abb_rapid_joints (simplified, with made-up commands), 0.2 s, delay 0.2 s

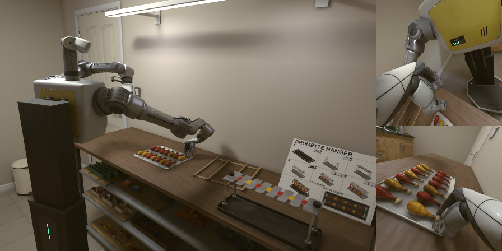R joints 47 41 -35 47 98 -84 -67, 654 -363 20, -29 9 -95, 31 95 0, 8, tips 16 33 134, 17 66 136, 7 47 75, -11 44 66. L joints 97 40 -66 122 132 -64 -44, 373 -67 388, 0 0 -100, 79 61 0, 35, tips 14 -25 134, 25 -77 136, 7 -76 135, -11 -44 71. Torso joints 874. Base. Camera -832 -964 691, 89 36 -27, 38 -92 2
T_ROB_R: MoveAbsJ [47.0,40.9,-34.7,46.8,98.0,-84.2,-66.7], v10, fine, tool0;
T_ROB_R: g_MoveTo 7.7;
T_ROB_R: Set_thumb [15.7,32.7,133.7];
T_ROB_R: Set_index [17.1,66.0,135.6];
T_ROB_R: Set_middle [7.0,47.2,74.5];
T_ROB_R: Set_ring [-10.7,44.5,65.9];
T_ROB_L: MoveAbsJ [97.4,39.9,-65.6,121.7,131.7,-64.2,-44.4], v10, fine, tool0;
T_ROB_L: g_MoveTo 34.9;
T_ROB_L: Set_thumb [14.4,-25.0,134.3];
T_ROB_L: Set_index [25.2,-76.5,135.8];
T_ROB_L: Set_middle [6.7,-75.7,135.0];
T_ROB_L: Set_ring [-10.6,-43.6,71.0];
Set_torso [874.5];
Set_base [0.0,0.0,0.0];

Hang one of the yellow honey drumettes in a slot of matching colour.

T_ROB_R: MoveAbsJ [38.6,48.6,-34.2,70.0,94.8,-72.7,-60.2], v500, fine, tool0;
T_ROB_R: g_MoveTo 0.0;
T_ROB_R: Set_thumb [15.5,36.5,133.4];
T_ROB_R: Set_index [16.7,63.0,135.1];
T_ROB_R: Set_middle [6.9,47.1,74.0];
T_ROB_R: Set_ring [-10.7,44.5,65.8];
T_ROB_L: MoveAbsJ [97.5,39.9,-65.6,121.8,131.7,-64.1,-44.2], v10, fine, tool0;
T_ROB_L: Set_thumb [13.9,-25.2,134.2];
T_ROB_L: Set_ring [-10.6,-43.4,70.3];
